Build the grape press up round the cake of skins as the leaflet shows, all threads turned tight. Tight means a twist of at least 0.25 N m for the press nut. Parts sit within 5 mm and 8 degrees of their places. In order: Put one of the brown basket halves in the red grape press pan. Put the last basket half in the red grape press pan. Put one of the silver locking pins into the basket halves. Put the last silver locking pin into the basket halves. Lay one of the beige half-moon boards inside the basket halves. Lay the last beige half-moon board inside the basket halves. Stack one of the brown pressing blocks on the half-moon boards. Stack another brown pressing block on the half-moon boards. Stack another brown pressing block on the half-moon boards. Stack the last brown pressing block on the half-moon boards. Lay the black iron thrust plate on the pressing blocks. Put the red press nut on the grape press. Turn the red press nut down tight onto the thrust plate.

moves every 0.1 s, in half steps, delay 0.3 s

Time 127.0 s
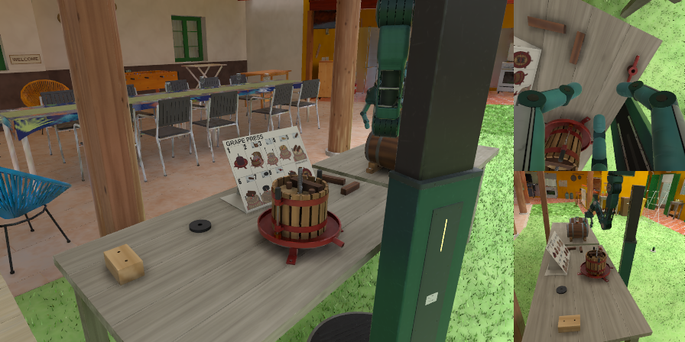C520 R616577593501600499559499419055t500464652i531518653m469518653e605561531

hold
hold
hold
hold
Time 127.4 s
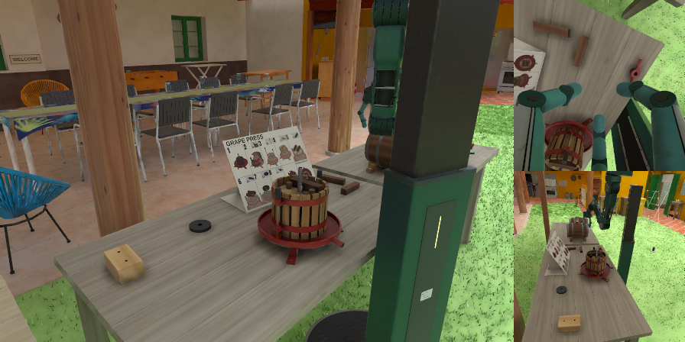C520 R615577595500600499559499419055t500464652i531518653m469518653e603561535

R488514514498496498500
R479528524497492496500
R469552533495488497500
R464572540495488497500
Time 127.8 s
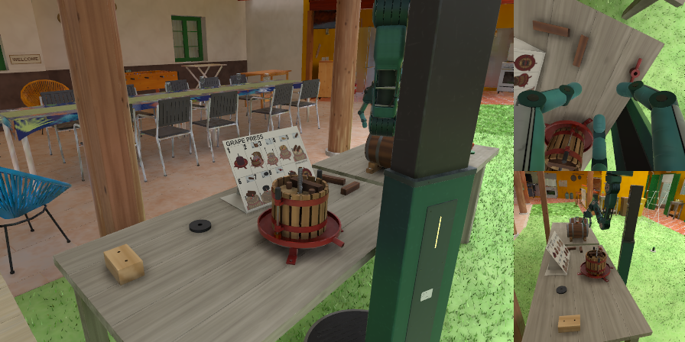C520 R615577595501600499559499419055t500464652i531518653m469518653e603561535

R464590538495488497500
R471598533497490496500
R479596524499492496500
R484590517500494498500
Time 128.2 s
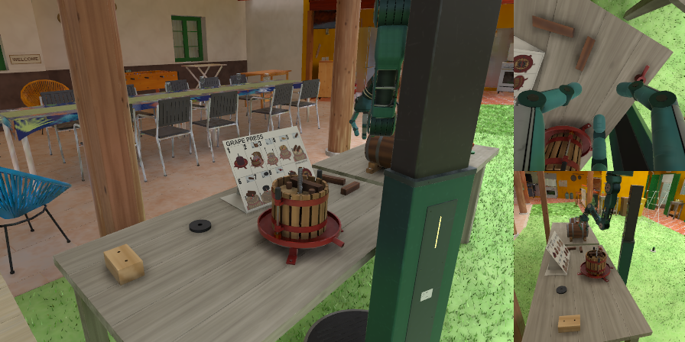C520 R609589602503600495565494424055t500464652i531518653m469518653e601561536

R490586512
R491586509502498500500
R493588509502498500500
R493588507
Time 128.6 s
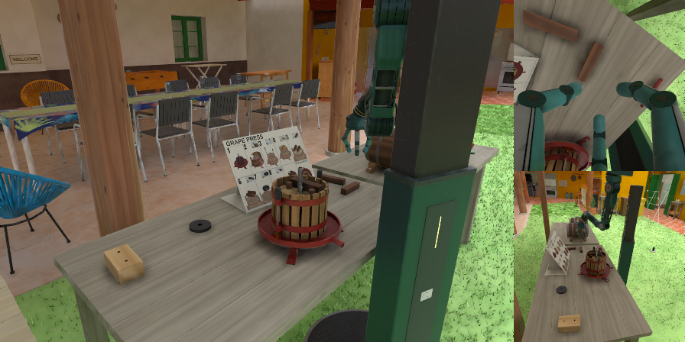C520 R605606607506600493569491428055t500464652i531518653m469518653e599561535

R497580505500498500500
R498570502
R500556500
R500544500502500500500
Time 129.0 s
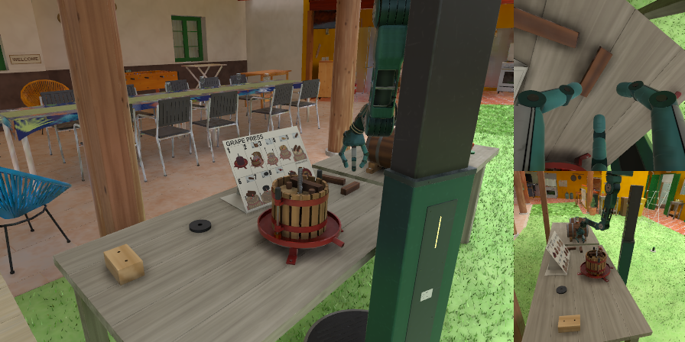C520 R603624608506600493570491429055t500464652i531518653m469518653e599561535

R500526500
hold
hold
hold
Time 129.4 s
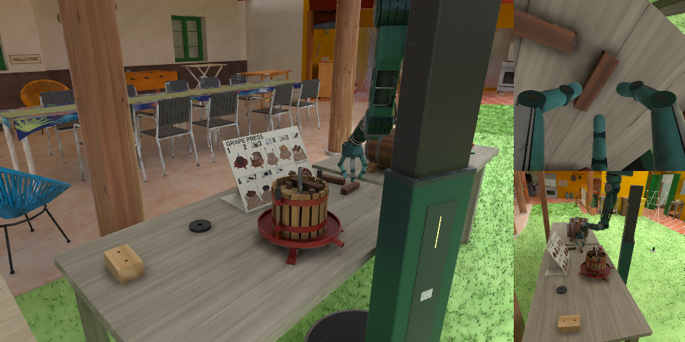C520 R603637609506600493570491429055t500464652i531518653m469518653e599561537

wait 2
R500514498
R499526496
R500536498
R500536500
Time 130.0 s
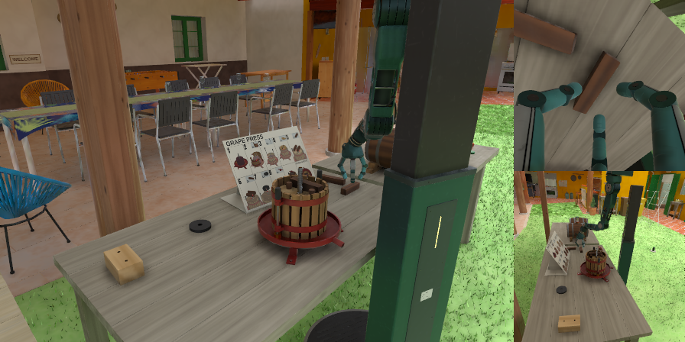C520 R603637609506600494570491429055t500464652i531518653m469518653e599561538

R502532500
R502526498t500503500i497498500m503498500
R500516500t500505500i495497500m505497500
R500508500t500505500m505497500
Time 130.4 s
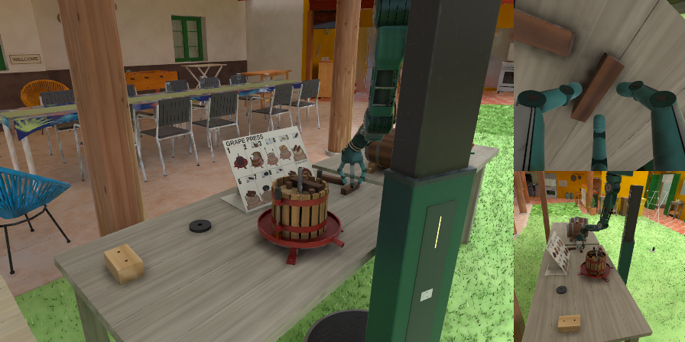C520 R603644608506600494570491429055t500464652i531518653m469518653e600560540

R500504500t500505500i495497500m505497500
Rt500505500i495497500m505497500
Rt500505500i495497500m505497500
Rt500499500i495497500m503499500
